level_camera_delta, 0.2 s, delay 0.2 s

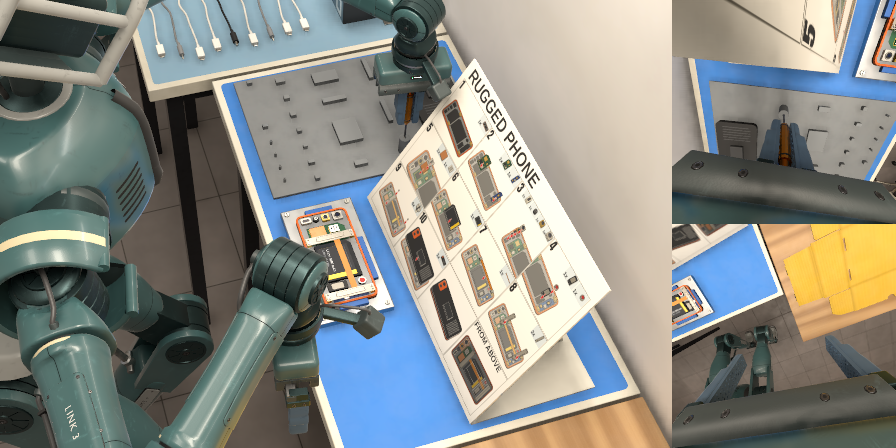R -24 1106 624, 0 100 0, 14 0 -99, 110. L 144 1268 1193, 0 100 0, -98 0 -19, 12. Base. Camera 1360, 2 79 61, 100 -2 0

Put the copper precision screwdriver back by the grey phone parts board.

R500500500 L500506500500500500488
